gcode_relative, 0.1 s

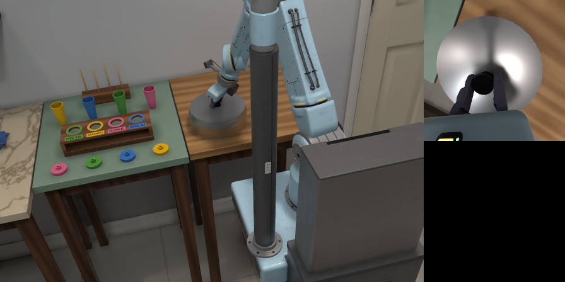R 507 168 948, 29 26 -92, 67 -74 0, 33. Base. Camera -740 396 1798, 77 -12 -63, -21 -97 -8

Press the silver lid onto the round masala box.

G91 G1 X0.0 Y-0.2 Z-1.0 A0.0 B0.0 C0.0 S47.8
